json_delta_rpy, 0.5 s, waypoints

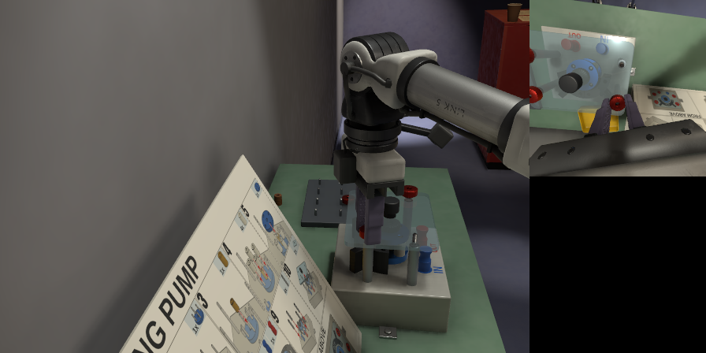R 639 83 993, 0 0 -100, -33 94 0, 24. Base. Camera 645 715 1348, 19 -90 -40, -98 -18 -5

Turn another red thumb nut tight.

{"arm": {"position": {"x": 0.0, "y": -0.4, "z": 0.9}, "rotation": {"roll": 0.0, "pitch": 0.0, "yaw": -52.7}, "grip": 0.36}, "base": {"forward": 0.2, "left": 0.1, "turn_left": 0.0}}
